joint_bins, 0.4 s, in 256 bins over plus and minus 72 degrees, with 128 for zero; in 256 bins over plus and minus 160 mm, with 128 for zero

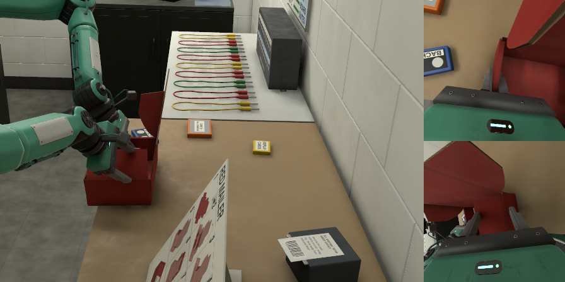R joints 79 42 -103 114 -139 37 -75, 589 -56 117, 48 53 -70, -2 -79 -62, 68. L joints 78 40 -114 112 28 -63 96, 591 173 28, 59 0 -80, -1 -100 0, 9. Torso joints 711. Base. Camera 736 -1268 773, 4 90 -44, 100 -2 4

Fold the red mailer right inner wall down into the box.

131 109 119 122 120 161 130 140 128 128 128 128 128 128 128 15 128 128 128 128
